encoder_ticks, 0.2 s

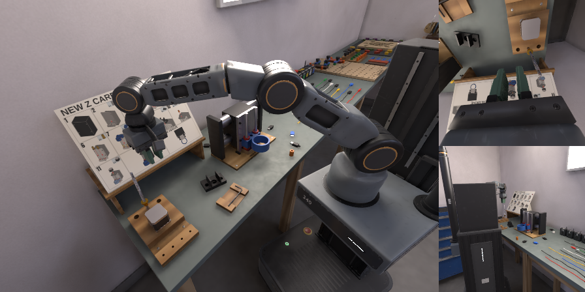R joints 29 48 47 0 84 41, 583 -289 262, 1 -1 -100, 94 34 0, 19. Torso joints 479. Base. Camera 596 228 637, -32 -73 -61, -89 45 -8
2377,2594,2588,2046,3004,2520,19,479,0,0,2048

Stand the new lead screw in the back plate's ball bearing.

2377,2591,2592,2046,3002,2519,19,479,43,0,2041
